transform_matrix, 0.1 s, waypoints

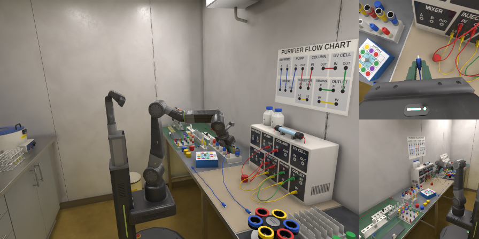R 506 -204 185, 45 20 -87, 39 -92 -1, 13. Base. Camera -112 -1289 683, 26 94 -23, 96 -28 -4
matrix: 0.801 0.390 0.454 0.506 0.336 -0.921 0.198 -0.204 0.495 -0.006 -0.869 0.185; gripper: 0.013
base: 0.000 0.000 0.000

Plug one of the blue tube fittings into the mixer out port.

matrix: 0.837 0.261 0.481 0.528 0.224 -0.965 0.133 -0.213 0.499 -0.004 -0.867 0.187; gripper: 0.000
base: 0.001 0.000 0.001
